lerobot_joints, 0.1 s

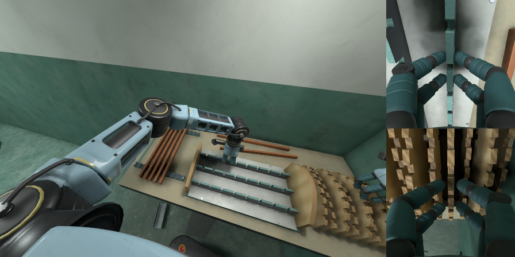R joints 89 63 -95 72 91 -84 91, 524 -452 144, 0 0 -100, 14 -99 0, 15, tips 19 -15 131, 19 16 131, -19 16 131, -19 -16 131. L joints 86 10 -109 69 -86 70 67, 514 18 56, -1 -2 -100, 99 13 -1, 8, tips 19 11 130, 19 -13 131, -19 -13 131, -19 11 131. Torso joints 755. Base. Camera 129 32 618, 65 29 -70, 41 -91 0
{"right_j1.pos": 88.6, "right_j2.pos": 63.4, "right_j3.pos": -94.7, "right_j4.pos": 72.1, "right_j5.pos": 91.1, "right_j6.pos": -84.2, "right_j7.pos": 90.8, "right_grip.pos": 13, "right_thumb_x.pos": 18.6, "right_thumb_y.pos": -15.0, "right_thumb_z.pos": 131.1, "right_index_x.pos": 18.6, "right_index_y.pos": 15.7, "right_index_z.pos": 131.4, "right_middle_x.pos": -18.6, "right_middle_y.pos": 15.7, "right_middle_z.pos": 131.4, "right_ring_x.pos": -18.6, "right_ring_y.pos": -15.7, "right_ring_z.pos": 131.4, "left_j1.pos": 86.2, "left_j2.pos": 9.9, "left_j3.pos": -108.5, "left_j4.pos": 69.4, "left_j5.pos": -85.7, "left_j6.pos": 69.9, "left_j7.pos": 66.7, "left_grip.pos": 7, "left_thumb_x.pos": 18.6, "left_thumb_y.pos": 11.4, "left_thumb_z.pos": 130.1, "left_index_x.pos": 18.6, "left_index_y.pos": -12.6, "left_index_z.pos": 131.0, "left_middle_x.pos": -18.6, "left_middle_y.pos": -12.6, "left_middle_z.pos": 131.2, "left_ring_x.pos": -18.6, "left_ring_y.pos": 11.5, "left_ring_z.pos": 130.7, "t1.pos": 755.2, "forward.pos": 0.0, "left.pos": 0.0, "turn_left.pos": 0.0}

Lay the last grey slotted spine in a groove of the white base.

{"right_j1.pos": 87.3, "right_j2.pos": 63.3, "right_j3.pos": -94.8, "right_j4.pos": 72.0, "right_j5.pos": 90.8, "right_j6.pos": -82.7, "right_j7.pos": 90.7, "right_grip.pos": 3, "right_thumb_x.pos": 18.6, "right_thumb_y.pos": -10.0, "right_thumb_z.pos": 131.1, "right_index_x.pos": 18.6, "right_index_y.pos": 9.7, "right_index_z.pos": 131.4, "right_middle_x.pos": -18.6, "right_middle_y.pos": 9.7, "right_middle_z.pos": 131.4, "right_ring_x.pos": -18.6, "right_ring_y.pos": -9.7, "right_ring_z.pos": 131.4, "left_j1.pos": 86.2, "left_j2.pos": 10.0, "left_j3.pos": -108.6, "left_j4.pos": 69.6, "left_j5.pos": -85.8, "left_j6.pos": 69.8, "left_j7.pos": 66.8, "left_grip.pos": 10, "left_thumb_x.pos": 18.6, "left_thumb_y.pos": 13.5, "left_thumb_z.pos": 130.0, "left_index_x.pos": 18.6, "left_index_y.pos": -14.4, "left_index_z.pos": 130.8, "left_middle_x.pos": -18.6, "left_middle_y.pos": -14.5, "left_middle_z.pos": 131.0, "left_ring_x.pos": -18.6, "left_ring_y.pos": 13.7, "left_ring_z.pos": 130.4, "t1.pos": 755.2, "forward.pos": -0.2, "left.pos": 0.0, "turn_left.pos": 0.0}
